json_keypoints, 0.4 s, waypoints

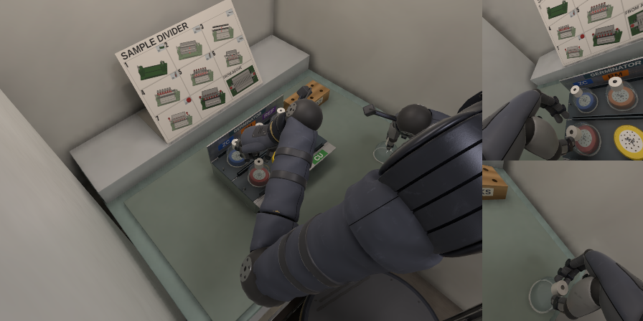R 373 -195 84, 1 0 -100, 55 -84 0, 19, tips 15 28 125, 24 62 126, 7 62 126, -10 40 66, -22 39 59. L 466 212 180, 3 0 -100, -74 -67 -3, 30, tips 15 -24 124, 24 -69 126, 7 -69 125, -10 -41 58, -22 -41 53. Base. Camera 18 456 836, 55 -24 -80, -48 -88 -6
{"right": {"points": [372.1, -194.5, 203.7, 362.0, -178.2, 83.6, 383.4, -210.9, 83.8], "thumb": [14.9, 27.7, 124.7], "index": [24.1, 61.8, 125.9], "middle": [6.5, 61.7, 125.9], "ring": [-9.8, 40.2, 66.0], "little": [-21.6, 38.5, 59.3]}, "left": {"points": [461.9, 212.4, 300.3, 447.2, 195.6, 179.7, 484.6, 229.2, 181.0], "thumb": [14.7, -23.9, 124.4], "index": [23.8, -69.1, 126.0], "middle": [6.7, -69.3, 125.3], "ring": [-9.7, -41.4, 57.6], "little": [-22.0, -40.7, 52.8]}, "base": [0.0, 0.0, 0.000]}

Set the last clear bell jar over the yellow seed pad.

{"right": {"points": [371.6, -193.4, 204.0, 365.9, -184.1, 84.0, 378.2, -202.9, 84.1], "thumb": [15.8, 40.2, 121.6], "index": [23.8, 57.9, 125.5], "middle": [6.5, 57.7, 123.9], "ring": [-9.8, 40.2, 63.0], "little": [-20.6, 39.5, 56.2]}, "left": {"points": [503.7, 273.0, 346.7, 484.9, 257.3, 226.4, 526.8, 287.6, 227.0], "thumb": [14.8, -23.9, 124.4], "index": [23.8, -70.6, 125.9], "middle": [6.7, -70.2, 125.3], "ring": [-9.7, -40.4, 63.2], "little": [-20.8, -39.0, 59.4]}}
